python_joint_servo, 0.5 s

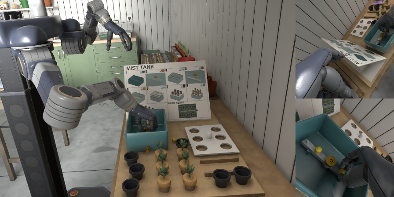R joints 52 75 -113 118 30 -63 74, 434 -132 69, 0 0 -100, 99 17 0, 10, tips 15 34 125, 24 59 126, 7 59 126, -10 40 63, -22 39 57. L joints 87 94 -36 130 114 -93 29, 300 226 360, 0 0 -100, -92 40 0, 96, tips 15 12 123, 21 -106 124, 4 -106 125, -13 -107 122, -28 -104 102. Torso joints 562. Base. Camera 477 -1002 560, -3 93 -37, 100 1 -6
right.servo_j([0.904, 1.315, -1.969, 2.051, 0.516, -1.104, 1.293])
right.gripper.move(0.010)
right.move_thumb(0.015, 0.034, 0.125)
right.move_index(0.024, 0.059, 0.126)
right.move_middle(0.007, 0.059, 0.126)
right.move_ring(-0.010, 0.040, 0.063)
right.move_little(-0.022, 0.039, 0.057)
left.servo_j([1.522, 1.643, -0.628, 2.268, 1.983, -1.629, 0.507])
left.gripper.move(0.096)
left.move_thumb(0.015, 0.012, 0.123)
left.move_index(0.021, -0.106, 0.124)
left.move_middle(0.004, -0.106, 0.125)
left.move_ring(-0.013, -0.107, 0.122)
left.move_little(-0.028, -0.104, 0.102)
torso.move(0.562)
base.move(0.000, 0.000, 0.000)

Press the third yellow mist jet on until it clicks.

right.servo_j([0.904, 1.322, -1.959, 2.061, 0.526, -1.112, 1.292])
right.gripper.move(0.013)
right.move_thumb(0.015, 0.032, 0.125)
right.move_index(0.024, 0.061, 0.126)
right.move_middle(0.007, 0.061, 0.126)
right.move_ring(-0.010, 0.041, 0.062)
right.move_little(-0.021, 0.039, 0.056)
